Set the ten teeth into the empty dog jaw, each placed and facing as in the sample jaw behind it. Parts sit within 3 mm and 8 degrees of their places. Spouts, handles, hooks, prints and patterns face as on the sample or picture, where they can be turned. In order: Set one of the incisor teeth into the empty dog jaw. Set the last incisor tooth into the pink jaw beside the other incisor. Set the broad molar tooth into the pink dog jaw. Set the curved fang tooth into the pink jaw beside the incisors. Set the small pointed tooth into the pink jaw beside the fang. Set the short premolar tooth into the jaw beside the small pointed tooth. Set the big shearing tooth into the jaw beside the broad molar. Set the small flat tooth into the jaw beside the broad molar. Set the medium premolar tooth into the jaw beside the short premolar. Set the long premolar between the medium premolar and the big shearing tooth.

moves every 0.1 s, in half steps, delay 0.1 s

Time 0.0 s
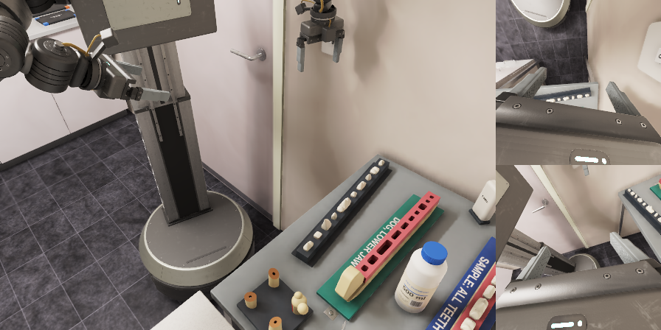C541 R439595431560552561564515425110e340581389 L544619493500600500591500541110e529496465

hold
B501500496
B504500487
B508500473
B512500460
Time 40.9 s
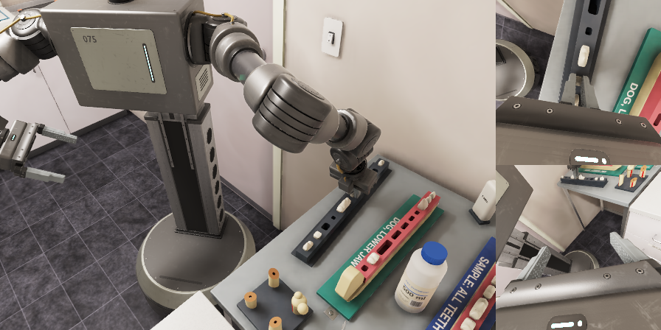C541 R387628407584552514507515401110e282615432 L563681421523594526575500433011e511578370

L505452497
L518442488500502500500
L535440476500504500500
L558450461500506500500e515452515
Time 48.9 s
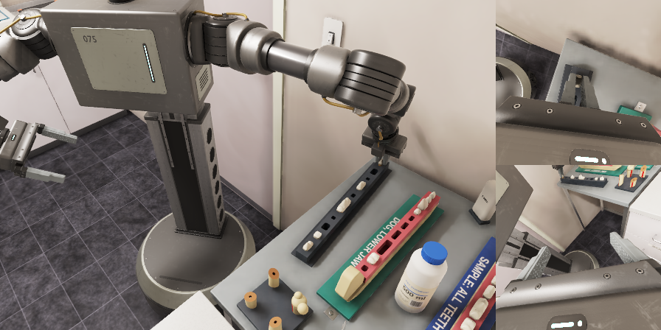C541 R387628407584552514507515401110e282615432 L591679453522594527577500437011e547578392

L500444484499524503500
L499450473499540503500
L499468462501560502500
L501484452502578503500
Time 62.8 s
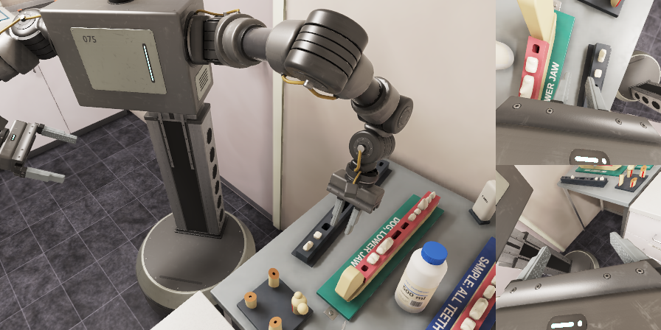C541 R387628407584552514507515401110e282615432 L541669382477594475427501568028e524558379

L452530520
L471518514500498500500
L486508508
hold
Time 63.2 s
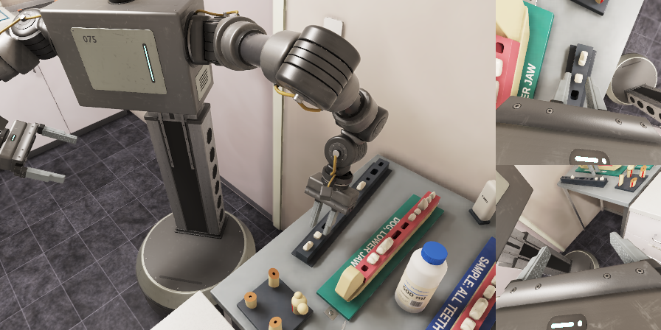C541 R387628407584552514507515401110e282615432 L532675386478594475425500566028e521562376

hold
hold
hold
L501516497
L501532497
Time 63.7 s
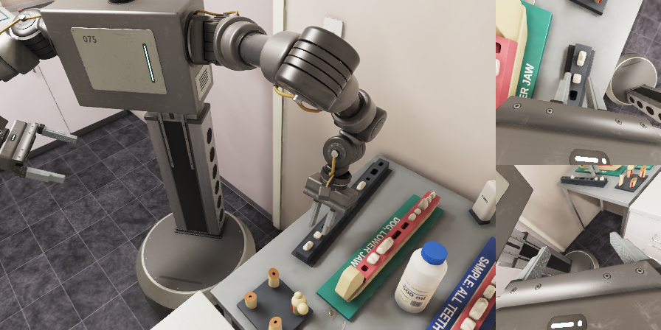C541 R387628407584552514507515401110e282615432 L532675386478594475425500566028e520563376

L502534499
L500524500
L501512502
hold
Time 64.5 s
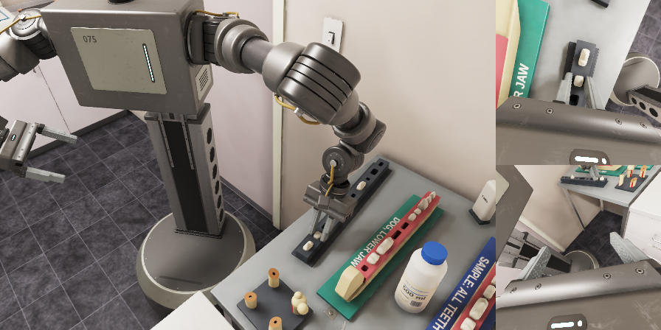C541 R387628407584552514507515401110e282615432 L532681386478594475425500566016e522569375

L500500500
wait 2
L500492500
L500480500
L503458496e495458507
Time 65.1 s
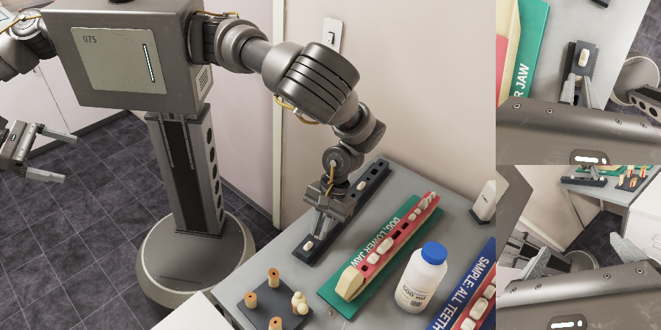C541 R387628407584552514507515401110e282615432 L532681386478594475425500566014e521568375

L508444489
L519442473501502502500
L535450453501506502500
L556470428500508500500
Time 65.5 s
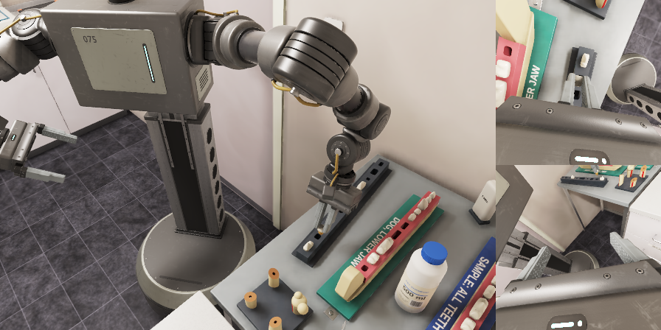C541 R387628407584552514507515401110e282615432 L534671383478594476426500567014e519558377

L568486412499510498500
L568498412499510498500
L558502427500508500500
L542506447500506500500
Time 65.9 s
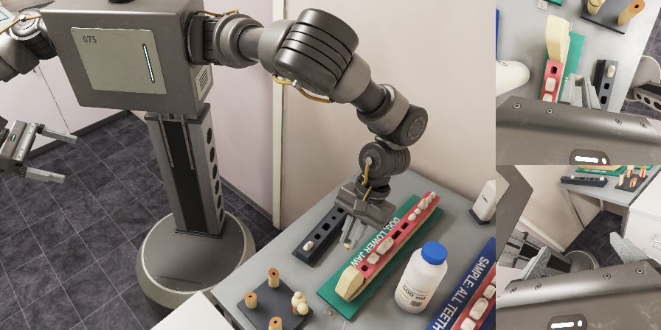C541 R387628407584552514507515401110e282615432 L547666366476594478430499572014e520557378

L525508468
L510508485497502499500
hold
hold
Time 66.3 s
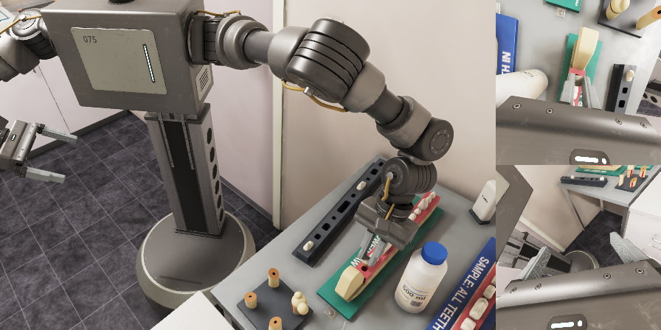C541 R387628407584552514507515401110e282615432 L553668358475594478433499574014e525561379

hold
L500506500
L502514499
L502522499
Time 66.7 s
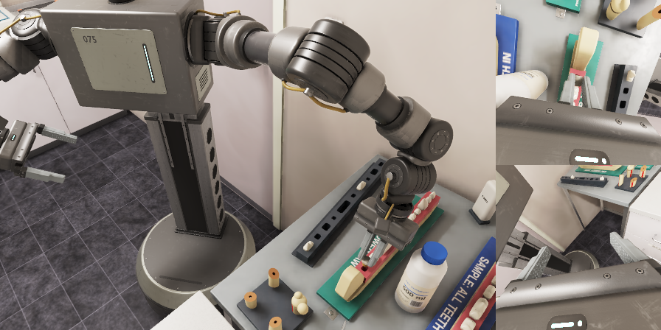C541 R387628407584552514507515401110e282615432 L553668358475594478433500574014e525562379

L500524500
L501522502
L500520500e505508502
L500518500
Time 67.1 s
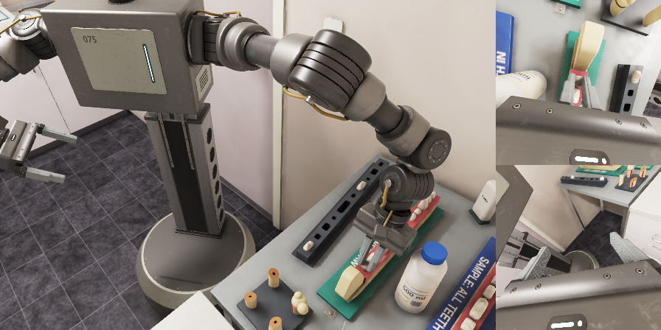C541 R387628407584552514507515401110e282615432 L553673358475594478433500574014e526565378

L500516500
L500516500
L500520500
L500522500
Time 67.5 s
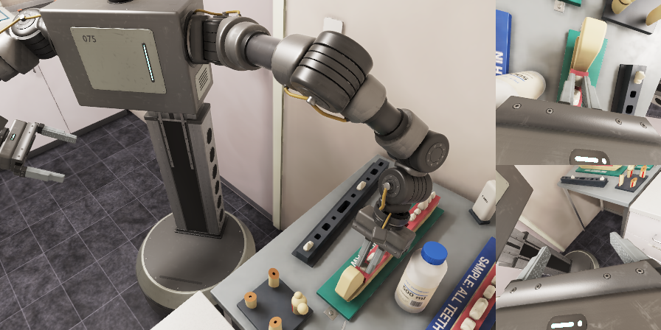C541 R387628408584552514507515401110e282615432 L553675358475594477433500574014e527566379

hold
hold
L500512500502500499514
L501502502
hold
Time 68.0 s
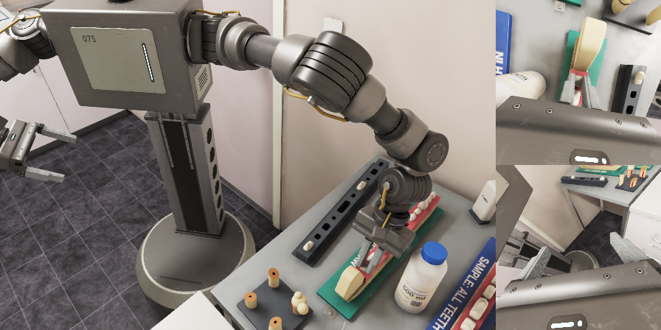C541 R387628408584552514507515401110e282615432 L553675358475594477433501574014e527566379

L500500500
hold
hold
hold
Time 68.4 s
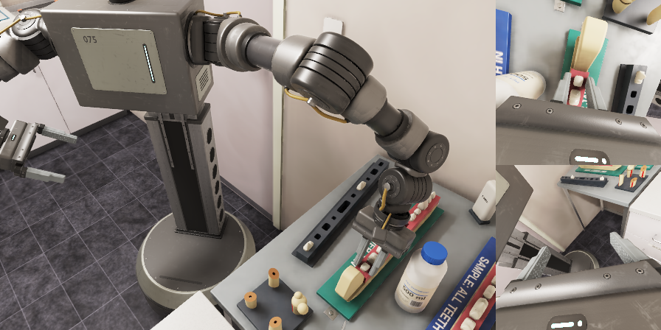C541 R387628407584552514507515401110e282615432 L553675358475594478433500574028e527566379

hold
L497492504
L492482507
L478470514500498500500
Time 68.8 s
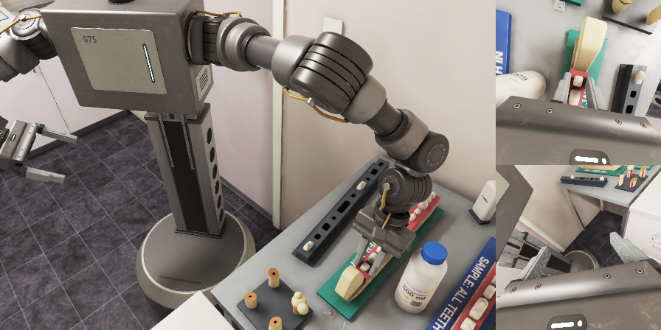C541 R387628407584552514507515401110e282615432 L553674358476594478433500574028e526566379

L465466524
L447472536
L434486546500498500500
L424504554
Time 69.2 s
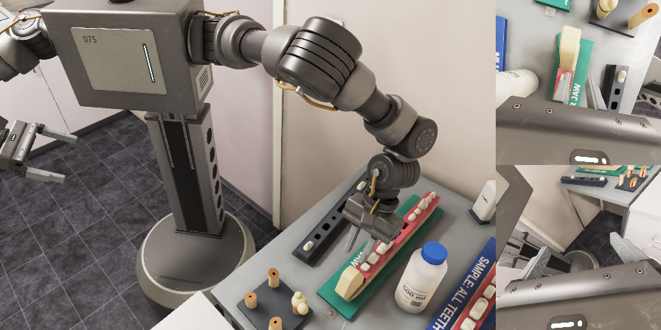C541 R387628407584552514507515401110e282615432 L546668363476594477432500574028e520559377

L423516554501498502500e468496488
L431526548
L446532539
L463528528
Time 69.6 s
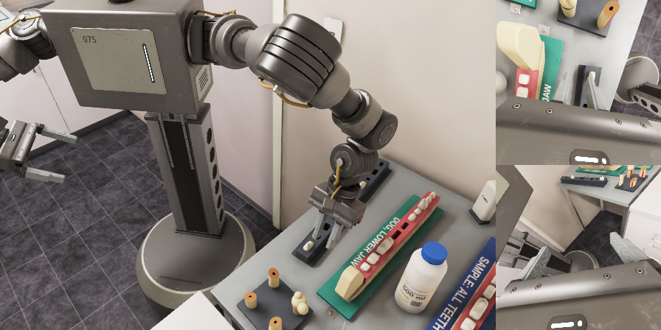C541 R387628407584552514507515401110e282615432 L531670374476594477431500572028e512558374

L477518517500498500500
L489508509
hold
hold
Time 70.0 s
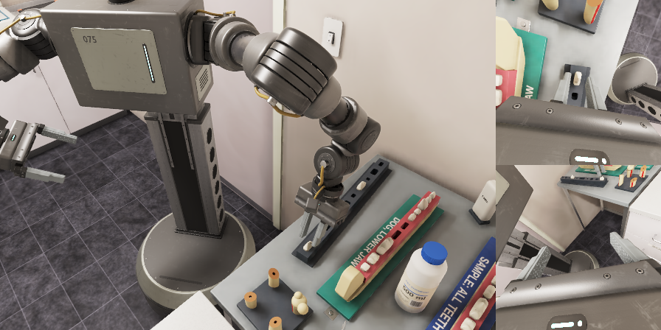C541 R387628407584552514507515401110e282615432 L525675378476594477430500572028e511561373

hold
L502518499
L502534499501498502500
L502534499
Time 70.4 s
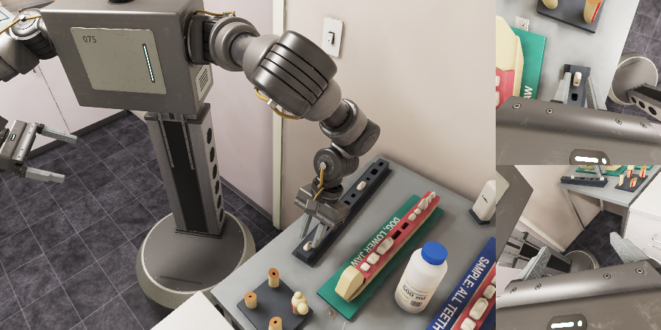C541 R387628407584552514507515401110e282615432 L525677378476594477430500572028e511563372

L502522499
L500512500
hold
hold
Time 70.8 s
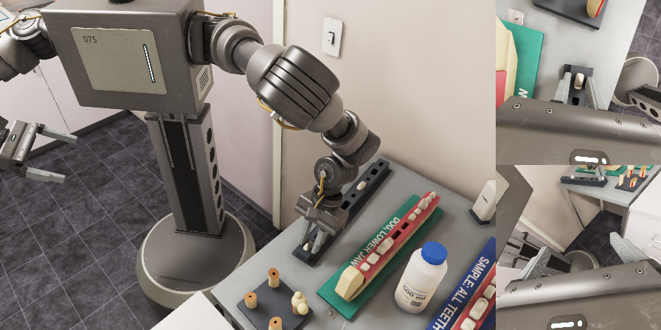C541 R387628407584552514507515401110e282615432 L525682378476594477430499571028e513568372

L500500500500500500472
L500500500
hold
hold
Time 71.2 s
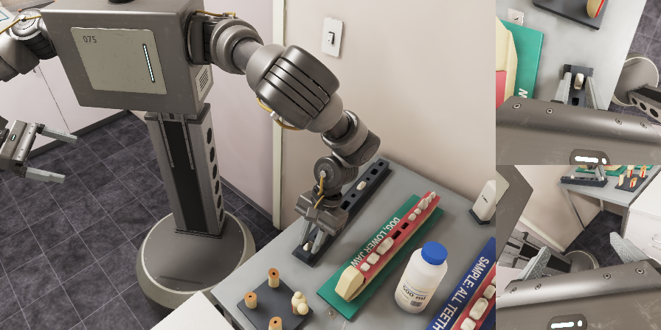C541 R387628407584552514507515401110e282615432 L525682378476594477430499571019e513568372

hold
hold
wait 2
L500500500500492500500
L500498500500486500500
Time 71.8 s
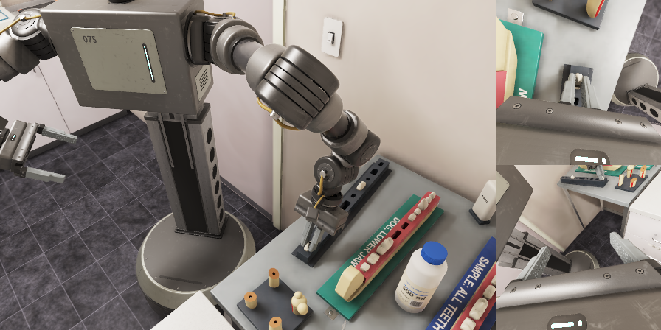C541 R387628407584552514507515401110e282615432 L525681378476594477429499571012e512568372

L500492500
L500482500500496500500
L501464502500496500500
L505450502499492498500
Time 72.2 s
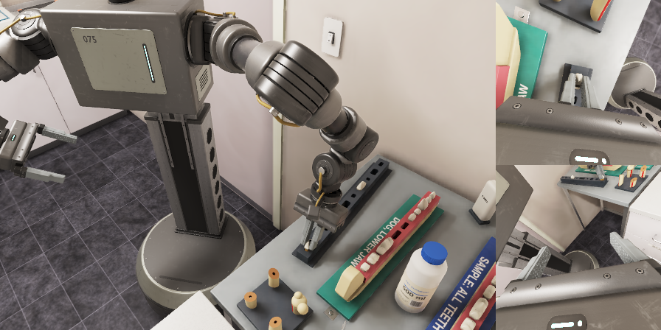C541 R387628407584552514507515401110e282615432 L525679378477594475425499566012e512566372

L513446502503482496500
L523450503504468495500
L536464507504448495500e491460509
L548480508504430495500e491476505
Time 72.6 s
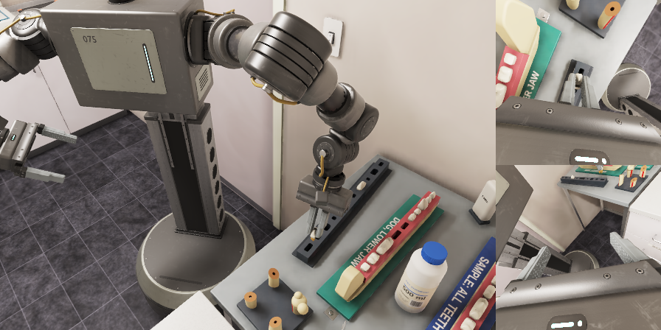C541 R387628407584552514507515401110e282615432 L529668379485595473414500551012e509556373

L558492509503418494500e488492500
L560498510500412496500e487506493
L563500511496410497500e488512491
L563500511495412498500e484518488
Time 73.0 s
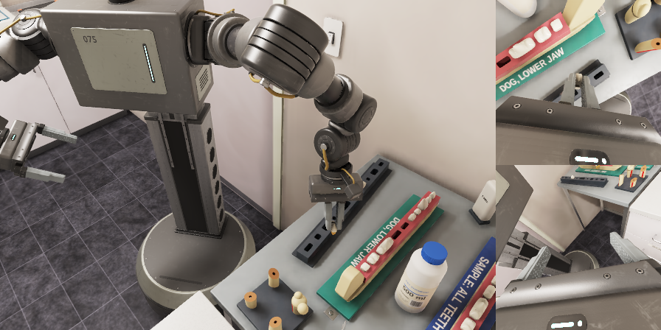C541 R387628407584552514507515401110e282615432 L541666381505596471400503493012e507554374

L562500509496412500500e486514492
L562500509495412503500
L561500512493410504500
L563500511494410506500
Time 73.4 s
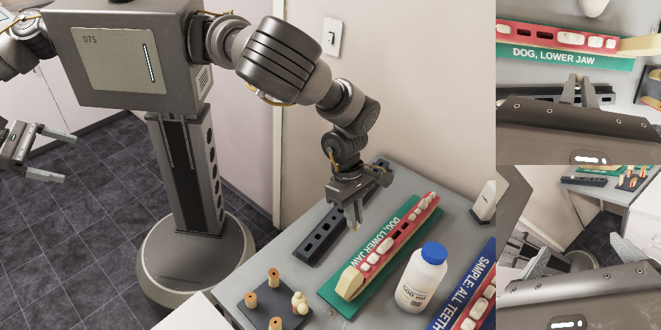C541 R387628407584552514507515401110e282615432 L554666383521595476425500434012e505557372

L561500512497410506500
L561500512499410507500e507506501
L562498509500410504500e516502505
L563498511502410503500
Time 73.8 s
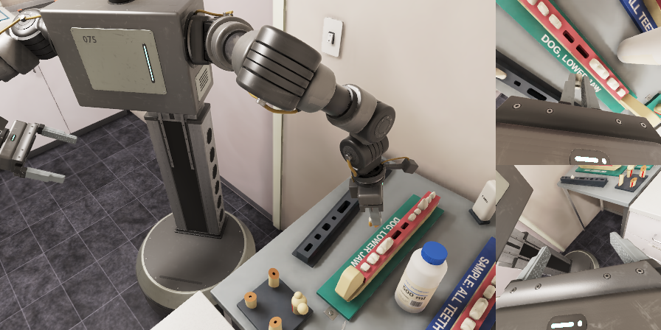C541 R387628407584552514507515401110e282615432 L568666385528596491481496402012e505559371

L561500512504410500500
L559500511506414499500
L552500508507422496500
L541502507506438494500
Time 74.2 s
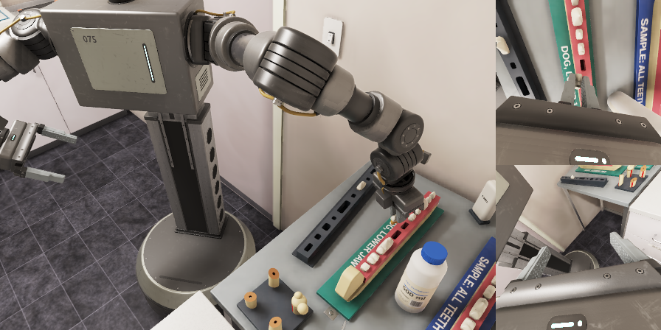C541 R387628407584552514507515401110e282615432 L581666387527596512543500410012e512561373

L528506505504458495500
L516508505503474496500
L508506502501488497500
hold
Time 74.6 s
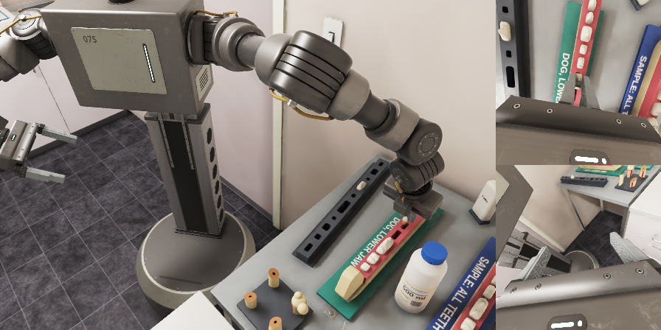C541 R387628407584552514507515401110e282615432 L586668388525594522567500425012e518563375

hold
hold
L498508501
L498516501
L500520500
